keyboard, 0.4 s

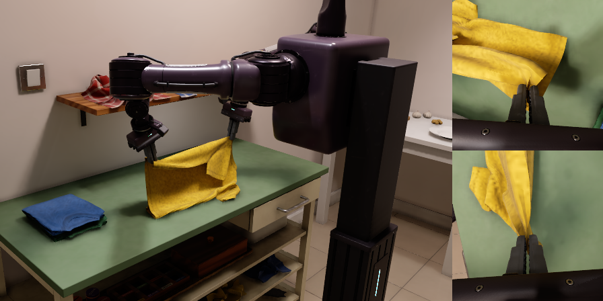R 41 520 1656, -17 98 -3, -72 -11 68, 4. L -216 519 1379, 14 93 34, -66 34 -67, 4. Base. Camera 1492, 1 33 94, 100 -4 0

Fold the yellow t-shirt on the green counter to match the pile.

R> a24 f38 w22 i2 x3 L> a24 f38 w23 j2 x1
